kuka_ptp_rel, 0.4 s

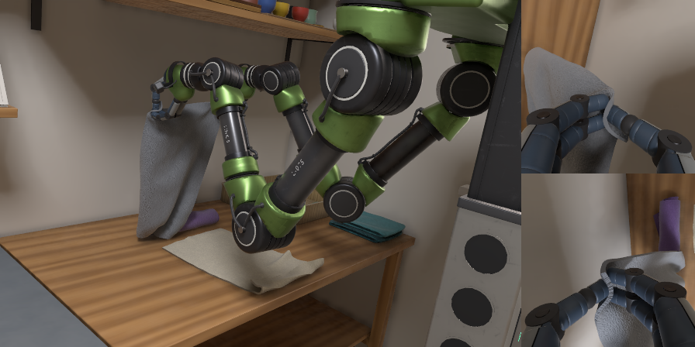R joints -26 30 119 -30 -68 -163, 677 -37 388, 71 -1 -71, -71 4 -71, 0, tips 0 -5 142, 12 6 144, -12 6 145. L joints -9 26 124 -18 -67 -164, 688 169 375, 70 0 -71, 70 18 69, 0, tips 0 6 142, 12 -8 144, -12 -7 144. Torso joints 588. Base. Camera -284 892 533, 62 -75 -23, -74 -66 13

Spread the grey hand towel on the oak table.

R: PTP_REL {A1 4.26, A2 -1.23, A3 4.11, A4 3.44, A5 -1.54, A6 -1.21}
L: PTP_REL {A1 -4.82, A2 0.66, A3 -0.02, A4 -2.77, A5 0.19, A6 -1.08}
